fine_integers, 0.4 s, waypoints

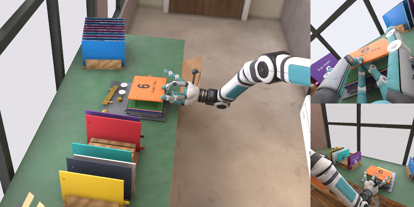R 630 -466 77, 99 10 7, 8 -4 -100, 1, tips 0 -8 145, 90 -30 145, 5 8 146, -7 6 146, -89 -29 145. Base. Camera 462 921 1076, 11 -78 -61, -98 -19 6
63015,-46565,7659,-12318,10591,-12016,150,0,-830,14535,8980,-2957,14521,462,769,14566,-670,597,14572,-8918,-2920,14541,0,0,0

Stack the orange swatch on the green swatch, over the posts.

63034,-46565,8907,-12326,10547,-12046,752,0,1325,13013,8947,-2952,14536,-586,-1006,13164,715,-912,13206,-8903,-2900,14553,3,-18,1
